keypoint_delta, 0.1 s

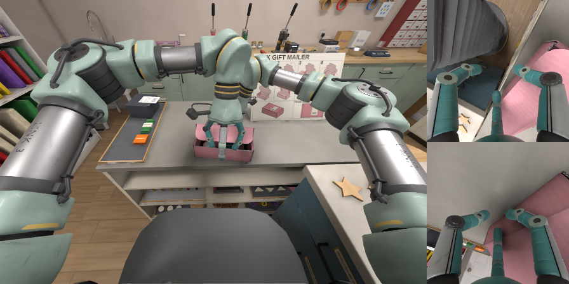R 53 384 493, -35 94 2, -2 2 -100, 35, tips 0 -26 147, 23 11 147, -22 12 146. L 28 315 287, -3 96 -27, -80 14 58, 64, tips 0 40 147, 35 -21 147, -33 -22 147. Base. Head 0 45. Camera 1299, 0 71 70, 100 0 0

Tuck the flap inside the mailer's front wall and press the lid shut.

R500501500499499504499499495t500501500i500502499m500501500 L500507501497501510505501504t500501500i500500500m496503500 B500500500
